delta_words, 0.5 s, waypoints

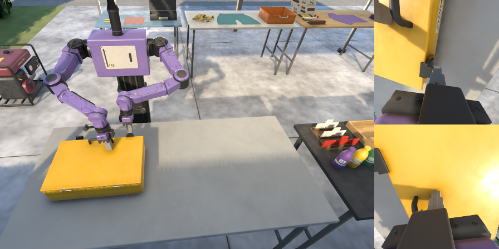R -391 875 702, 7 99 -15, 10 -15 -98, 0. L -307 886 830, 3 97 -23, -10 23 97, 0. Base. Camera 999, 2 70 71, 100 -3 0

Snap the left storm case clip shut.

R right 1 down 13 near 1 tipaway 1 open 1 L down 1 near 4 tipaway 0 open 1 B500500500
